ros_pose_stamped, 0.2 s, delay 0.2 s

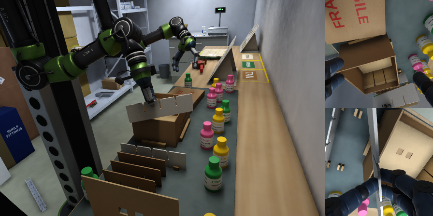R 471 -130 207, 10 25 -96, -50 85 17, 0, tips 0 -7 143, 12 7 146, -12 7 146. L 503 231 230, 3 -54 -84, 93 -29 23, 91, tips 0 55 146, 12 -54 146, -12 -54 146. Base. Camera 734 -699 496, -33 83 -45, 94 33 -7
right_pose: {position: {x: 0.4715, y: -0.1295, z: 0.2069}, orientation: {x: -0.251, y: 0.958, z: 0.109, w: 0.080}}
right_gripper: {position: 0.0000}
right_thumb: {thumb_x: 0.0000, thumb_y: -0.0073, thumb_z: 0.1434}
right_index: {index_x: 0.0115, index_y: 0.0066, index_z: 0.1463}
right_middle: {middle_x: -0.0115, middle_y: 0.0065, middle_z: 0.1457}
left_pose: {position: {x: 0.5034, y: 0.2310, z: 0.2304}, orientation: {x: 0.790, y: 0.544, z: -0.147, w: 0.244}}
left_gripper: {position: 0.0912}
left_thumb: {thumb_x: 0.0000, thumb_y: 0.0546, thumb_z: 0.1455}
left_index: {index_x: 0.0115, index_y: -0.0537, index_z: 0.1465}
left_middle: {middle_x: -0.0115, middle_y: -0.0537, middle_z: 0.1465}
base: {forward: 0.0000, left: 0.0000, turn_left: 0.000}

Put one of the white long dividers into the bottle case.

right_pose: {position: {x: 0.4814, y: -0.0344, z: 0.2099}, orientation: {x: -0.593, y: 0.799, z: 0.100, w: 0.026}}
right_thumb: {thumb_x: 0.0000, thumb_y: 0.0100, thumb_z: 0.1342}
right_index: {index_x: 0.0115, index_y: -0.0122, index_z: 0.1375}
right_middle: {middle_x: -0.0115, middle_y: -0.0102, middle_z: 0.1378}
left_pose: {position: {x: 0.5039, y: 0.2313, z: 0.2302}, orientation: {x: 0.790, y: 0.544, z: -0.146, w: 0.244}}
left_gripper: {position: 0.0914}
left_thumb: {thumb_x: 0.0000, thumb_y: 0.0549, thumb_z: 0.1455}
left_index: {index_x: 0.0115, index_y: -0.0541, index_z: 0.1464}
left_middle: {middle_x: -0.0115, middle_y: -0.0540, middle_z: 0.1464}
